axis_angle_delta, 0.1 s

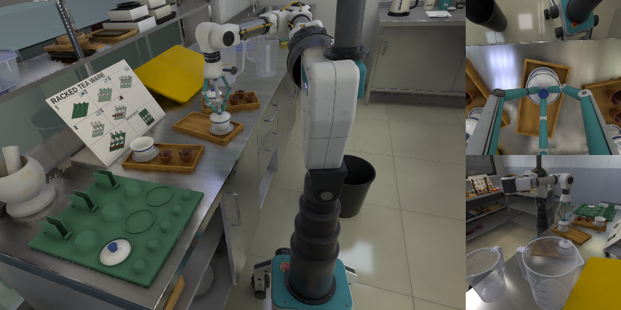R 353 -393 950, 0 0 -100, 73 68 0, 18, tips 0 -16 198, 14 8 199, -13 8 199. Base. Camera 147 618 1475, 13 -80 -59, -99 -10 -9

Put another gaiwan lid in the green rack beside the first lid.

position: 0.0 -0.1 -0.8; gripper: 0.4; thumb: 0.0 0.9 -0.3; index: -1.0 -0.7 -0.4; middle: 1.1 -0.6 -0.4
base: 0.0 0.0 0.0
